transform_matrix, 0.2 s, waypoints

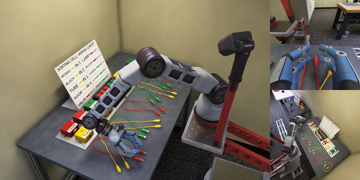R 568 411 74, -87 -7 -49, -8 100 -1, 22, tips 18 -20 147, 18 18 146, -18 18 146, -18 -18 146. Base. Camera 270 1028 930, 35 -72 -60, -91 -42 -2
matrix: -0.487 -0.081 -0.869 0.568 -0.033 0.997 -0.074 0.411 0.873 -0.008 -0.488 0.074; gripper: 0.022; thumb: 0.018 -0.020 0.147; index: 0.018 0.018 0.146; middle: -0.018 0.018 0.146; ring: -0.018 -0.018 0.146
base: 0.000 0.000 0.000

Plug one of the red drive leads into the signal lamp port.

matrix: -0.490 -0.078 -0.868 0.568 -0.032 0.997 -0.071 0.411 0.871 -0.007 -0.491 0.071; gripper: 0.015; thumb: 0.018 -0.017 0.145; index: 0.018 0.010 0.144; middle: -0.018 0.010 0.144; ring: -0.018 -0.010 0.144
